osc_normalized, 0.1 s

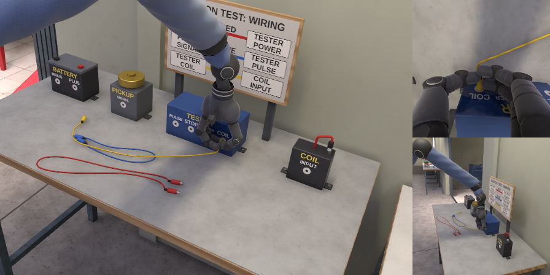R 279 -1047 48, 5 -3 -100, 69 73 1, 0, tips 0 -12 159, 15 1 160, -15 11 161. Base. Camera -716 -642 778, 79 -29 -55, -30 -95 8

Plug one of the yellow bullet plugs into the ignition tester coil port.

[0.008, -0.006, 0.005, 0.000, 0.000, 0.000, 1.00, 0.000, 0.000, 0.000, 0.000, 0.000, 0.000, 0.000, 0.000, 0.000, 0.000, 0.000, 0.000]
